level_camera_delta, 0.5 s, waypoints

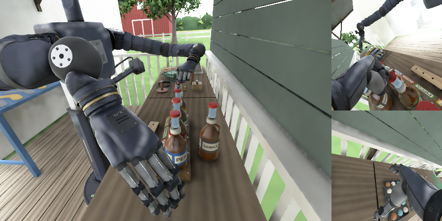R -51 236 192, 0 100 0, 76 0 -65, 96, tips 15 -26 115, 21 120 115, 4 120 116, -13 121 113, -28 116 93. L 51 269 739, -26 94 -23, 49 33 80, 0, tips 21 -44 80, 17 -47 124, 6 -43 74, -10 -40 66, -22 -39 60. Base. Camera 583, -3 48 88, 100 6 0

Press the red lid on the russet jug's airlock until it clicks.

R499500500t500500500i500500500m500500500r500500500l500501499 L500496500500500500500t500500499i500499500m500500500r500500500l500500500 B500500500
